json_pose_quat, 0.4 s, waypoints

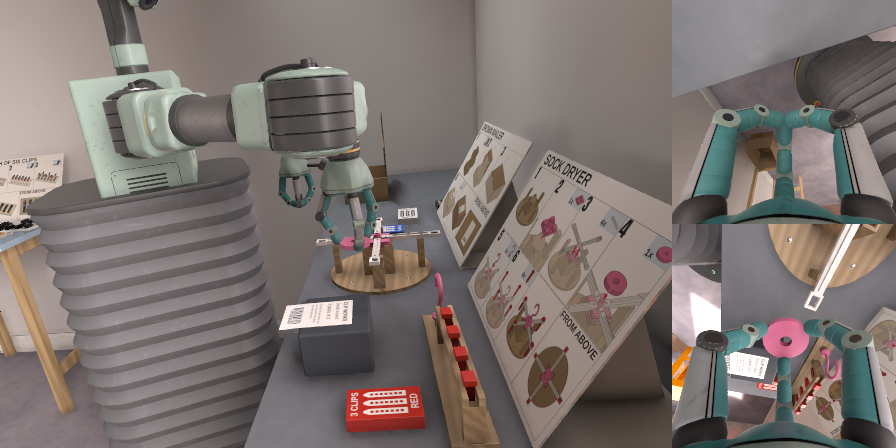R 359 -261 150, 0 0 -100, 82 -57 0, 50, tips 0 -30 147, 29 17 146, -30 18 146. L 347 179 108, 0 0 -100, -16 -99 0, 0, tips 0 8 133, 7 -4 133, -7 -3 133. Base. Camera 138 -1005 431, 24 92 -31, 95 -29 -12
{"right": {"position": [0.359, -0.261, 0.150], "rotation": [0.001, -0.886, -0.463, 0.002], "gripper": 0.050, "thumb": [0.000, -0.030, 0.147], "index": [0.029, 0.017, 0.146], "middle": [-0.030, 0.018, 0.146]}, "left": {"position": [0.347, 0.179, 0.108], "rotation": [0.001, 0.997, -0.080, 0.001], "gripper": 0.000, "thumb": [0.000, 0.008, 0.133], "index": [0.007, -0.004, 0.133], "middle": [-0.007, -0.003, 0.133]}, "base": [0.000, 0.000, 0.000]}

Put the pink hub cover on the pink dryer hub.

{"right": {"position": [0.444, -0.135, 0.146], "rotation": [0.006, -0.894, -0.447, -0.001], "gripper": 0.035, "thumb": [0.000, -0.024, 0.145], "index": [0.022, 0.013, 0.145], "middle": [-0.023, 0.014, 0.144]}, "left": {"position": [0.347, 0.180, 0.108], "rotation": [0.002, 0.997, -0.080, 0.001], "thumb": [0.000, 0.005, 0.131], "index": [0.002, -0.001, 0.130], "middle": [-0.002, -0.002, 0.131]}}
